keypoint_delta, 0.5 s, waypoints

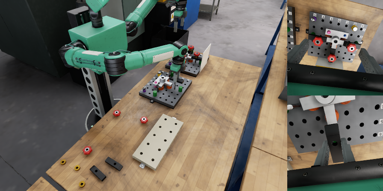R 178 709 921, 0 100 0, 54 0 84, 26. L 232 538 1306, -1 100 0, 51 0 86, 110. Base. Camera 824, -3 67 74, 100 4 0

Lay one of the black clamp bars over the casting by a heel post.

R499505500515500521487500477 L500500500 B500500500
